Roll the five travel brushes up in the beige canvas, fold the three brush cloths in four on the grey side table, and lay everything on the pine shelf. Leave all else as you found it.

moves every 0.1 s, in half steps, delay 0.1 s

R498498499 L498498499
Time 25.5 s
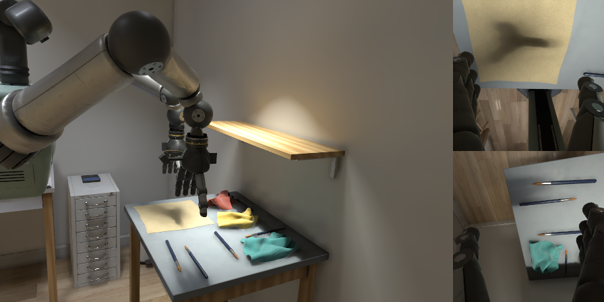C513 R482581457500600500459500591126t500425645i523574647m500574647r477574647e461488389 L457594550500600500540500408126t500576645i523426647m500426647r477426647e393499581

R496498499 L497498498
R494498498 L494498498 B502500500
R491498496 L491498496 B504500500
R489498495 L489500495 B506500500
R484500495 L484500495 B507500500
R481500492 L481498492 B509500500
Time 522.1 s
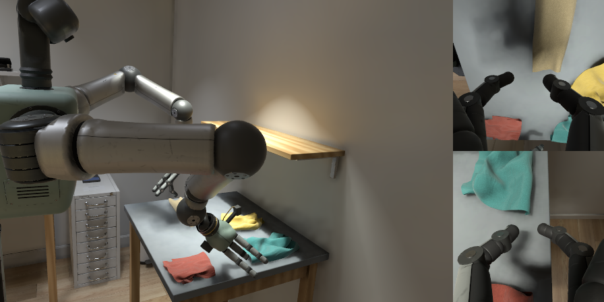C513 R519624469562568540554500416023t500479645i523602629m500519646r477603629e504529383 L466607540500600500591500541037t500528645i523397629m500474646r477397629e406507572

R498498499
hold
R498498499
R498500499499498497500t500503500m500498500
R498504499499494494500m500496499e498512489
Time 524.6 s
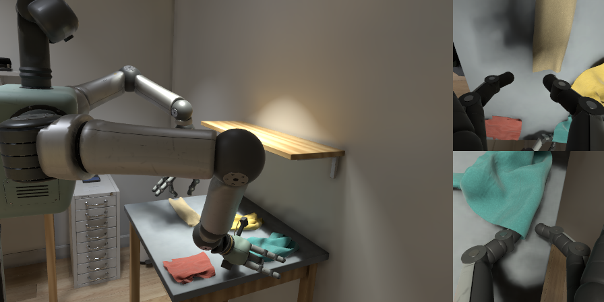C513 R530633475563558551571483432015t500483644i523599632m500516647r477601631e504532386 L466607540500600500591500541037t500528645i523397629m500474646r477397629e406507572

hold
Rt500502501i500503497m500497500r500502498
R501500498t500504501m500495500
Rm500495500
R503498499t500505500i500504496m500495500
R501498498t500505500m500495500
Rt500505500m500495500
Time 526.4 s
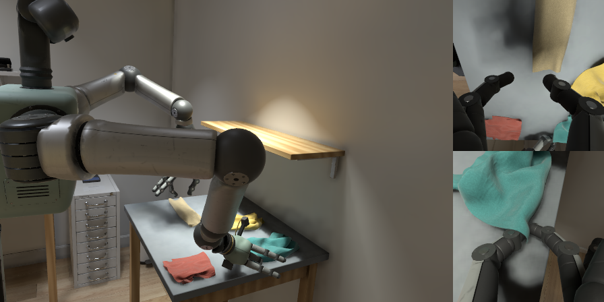C513 R531633475563558551571483432000t500491646i523595636m500507648r477590639e504532386 L466607540500600500591500541037t500528645i523397629m500474646r477397629e406507572

R483444501504510519500t500521489i500494504m500469482r500502499e496492455 L497496498495500497500
R478436500506512523500i500493504e495492453 L496496499495500497500
R481438500507514526500i500493504m500468481e496482473 L498496499492500497500
R483446501505514525500t500523487i500494503m500466479r500501499 L498496499492500497500
R486454500505514525500t500525486i500496502m500463476 L499496502493500496500
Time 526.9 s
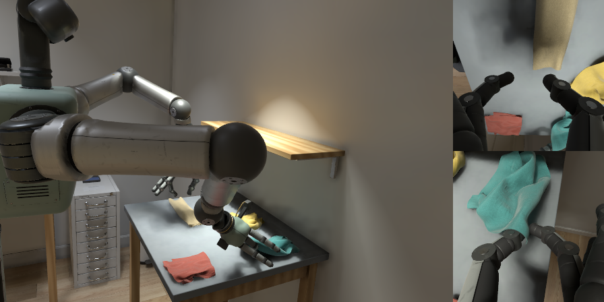C513 R526619475556567549567499425000t500491646i523585642m500507648r477589640e503528376 L466607540502600495591500541037t500528645i523397629m500474646r477397629e402508574

R487456501504514527500t500526485i500496502m500462475 L497496501493500496500
R487460501504514527500t500527484m500461473r500498501 L497496498492500497500
R487462501507512526500i500497501m500460472r500496502 L497496498492500497500
R487466501507512526500t500528483 L498496499493500496500
R489466502505514525500i500498500m500459471r500496502 L498496499493500496500
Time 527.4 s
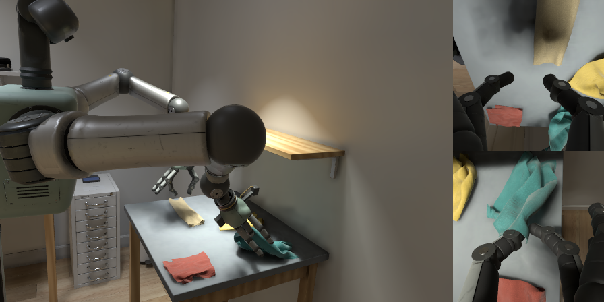C513 R522609475544577546555518418000t500491646i523579645m500507648r477587641e502521374 L466606540505599488591500541037t500528645i523397629m500474646r477397629e398510576

R489468502504514527500t500529482m500458470r500496502 L497496501492500497500
R489470502506512528500r500496502 L497496501492500497500
R490470501505512525500r500496502 L497496498493500496500
R488468500505514525500 L497496498492500495500
R487468501505512525500r500497501 L497496501491500496500
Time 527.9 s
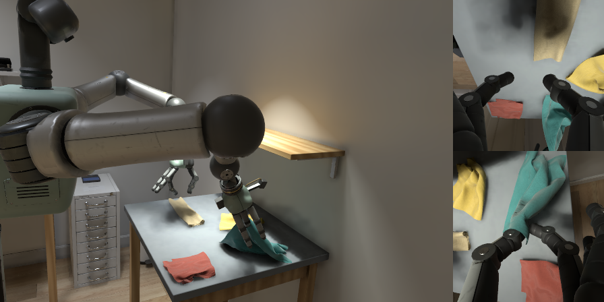C513 R519601476530584546538533414000t500492646i523577645m500507648r477581644e500517372 L466605540508598481591500541037t500528645i523397629m500474646r477397629e393512579

R488466504505512525500 L497496501492500497500
R489466502505514525500e496486495 L498496499492500497500
R489466502507514526500r500499500 L498496499492500497500
R487466501507512526500 L498496499492500495500
R487466501506512523500 L498496499492500495500
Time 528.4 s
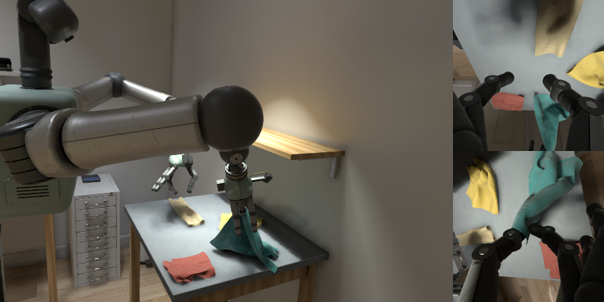C513 R516592477515587547518545412000t500492646i523577645m500507648r477578645e499514370 L465605540511596474591501541037t500528645i523397629m500474646r477397629e388514580

R489466502505512525500 L497496498491500496500
R489468502507512526500 L497494501491500496500
R489468502507514526500 L497496501493500496500
R489468502507514526500 L498496499493500496500
R488468504507514526500 L497496498491500496500
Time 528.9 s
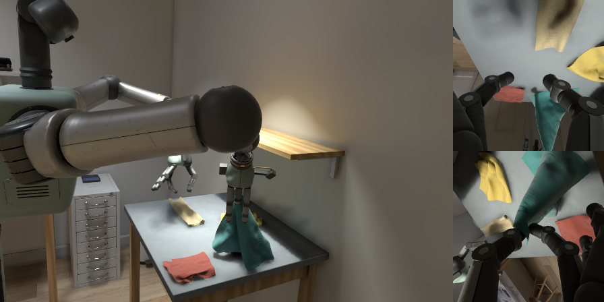C513 R513583478500586551495551414000t500492646i523577645m500507648r477577645e499514367 L465604540515593466591500541037t500528645i523397629m500474646r477397629e383517582

R488468504505512525500 L498496499491500496500
R488470504505512525500 L498496499491500496500
R488470504507514526500 L498496499491500496500
R486472503507514526500 L496496499492500495500
R486470503507512526500 L496496499492500495500
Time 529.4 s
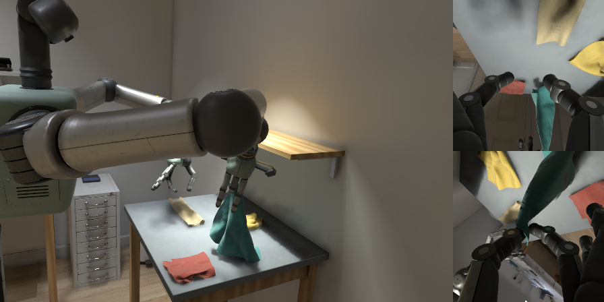C513 R509575479487581557472552419000t500492646i523577645m500507648r477577645e498515365 L465603540518589458591500541037t500528645i523397629m500474646r477397629e379520583

R485470505505510525500 L497496498492500497500
R485470505505512525500 L498496499492500497500
R485472505505512525500 L498496499492500495500
R482472505505512525500 L498496499491500496500
R481470507505512525500e500506493 L498496499491500496500
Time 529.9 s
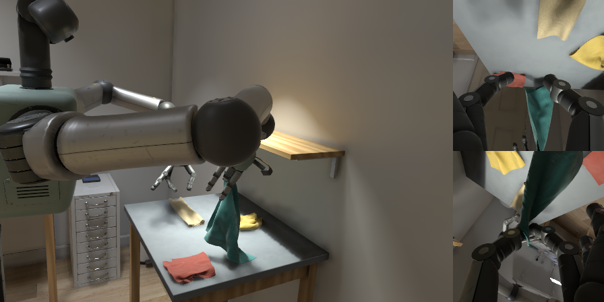C513 R506567481475573563451547426000t500492646i523577645m500507648r477577645e498518363 L465602540522585451591500541037t500528645i523397629m500474646r477397629e375522584

R481472507505512525500 L498496499493500496500
R481472507507514526500 L497496498492500495500
R481472507507514526500 L497496498491500496500
R481472507507514526500 L497496501492500497500
R479474510507514526500 L498496499492500497500
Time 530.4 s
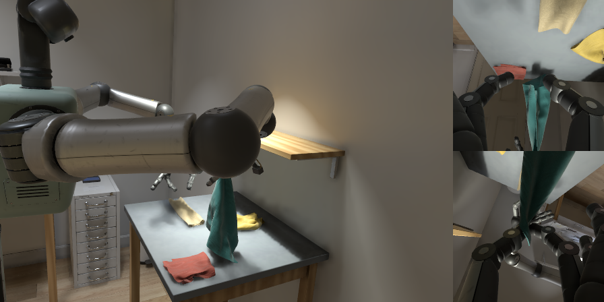C513 R501559483466563570433536435000t500492646i523577645m500507648r477577645e498522360 L465602540525579444591500541037t500528645i523397629m500474646r477397629e372524584

R477478509507514526500 L498496499492500495500
R478480507507512526500 L498496499492500495500
R477482509507512526500 L498496499491500496500
R476484511507512526500 L498496499492500497500
R475488510505514525500 L497496498493500496500
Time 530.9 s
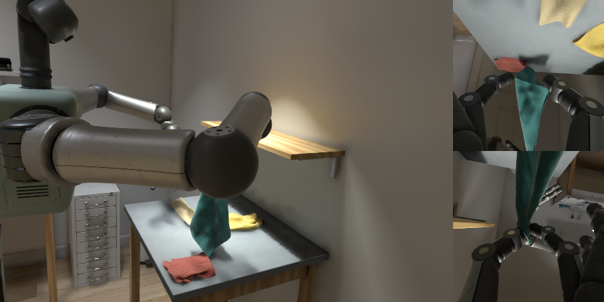C513 R495553487462550578418521446000t500492646i523577645m500507648r477577645e497528357 L465601540527574438591500541037t500528645i523397629m500474646r477397629e370526585

R473490509505514525500 L497496498492500495500
R475490510506512523500 L497496498492500497500
R477492509506510520500 L498498499494500498500
R482496505505508515500 L499498497495500497500
R486498503502506511500 L498498499497500498500
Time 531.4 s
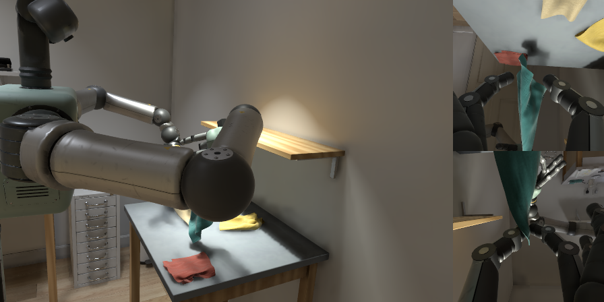C513 R488551490461537584410504457000t500492646i523577645m500507648r477577645e497535355 L465600540529568433591500541037t500528645i523397629m500474646r477397629e368528585

L498498499498500499500
R497498498502500501500
hold
hold
hold
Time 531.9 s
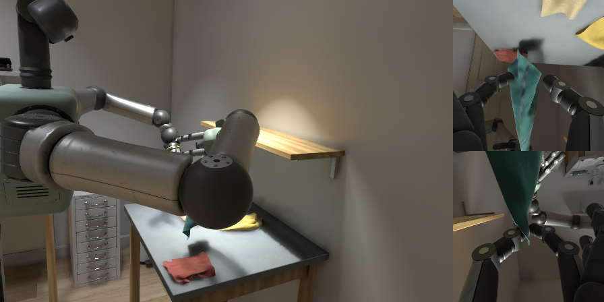C513 R487550491461534586409500459000t500492646i523577645m500507648r477577645e496537354 L465600540530567432591500541037t500528645i523397629m500474646r477397629e367529585

hold
hold
hold
hold
hold
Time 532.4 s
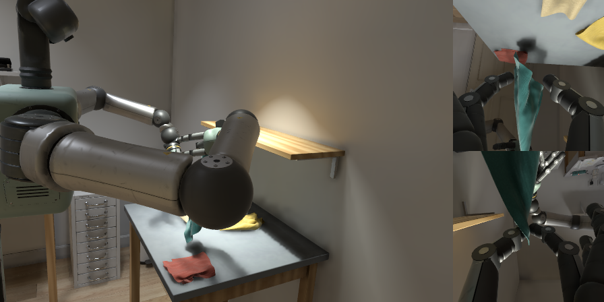C513 R487550491461534586409500459000t500492646i523577645m500507648r477577645e496537354 L465600540530567432591500541037t500528645i523397629m500474646r477397629e367529585

hold
hold
hold
hold
hold
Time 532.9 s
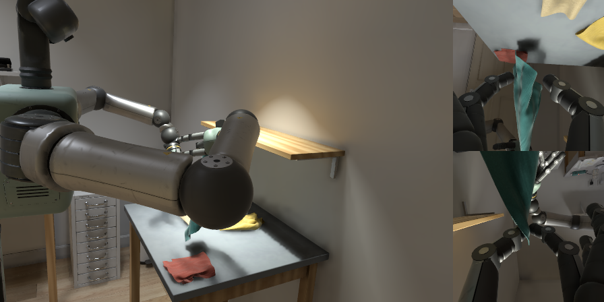C513 R487550491461534586409500459000t500492646i523577645m500507648r477577645e496537354 L465600540530567432591500541037t500528645i523397629m500474646r477397629e367529585

hold
hold
hold
hold
hold
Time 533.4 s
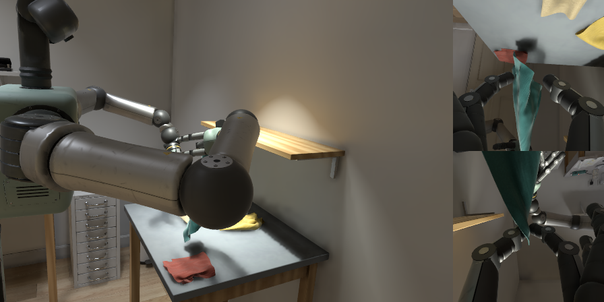C513 R487550491461534586409500459000t500492646i523577645m500507648r477577645e496537354 L465600540530567432591500541037t500528645i523397629m500474646r477397629e367529585

hold
hold
hold
hold
hold
